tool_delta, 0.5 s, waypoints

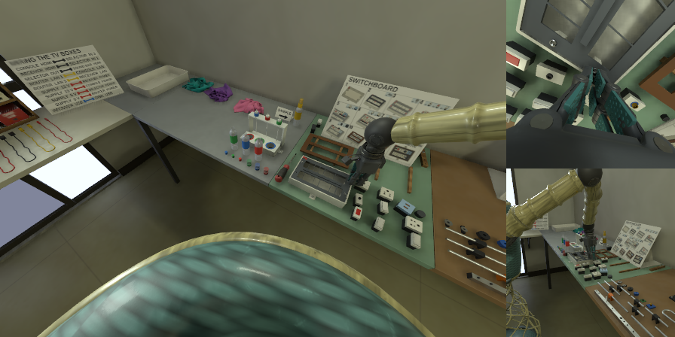R 406 544 386, 13 99 -3, 25 0 97, 7. Base. Camera 602, 0 77 63, 100 0 0

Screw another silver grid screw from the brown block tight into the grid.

R501494502507500546493 B500500500
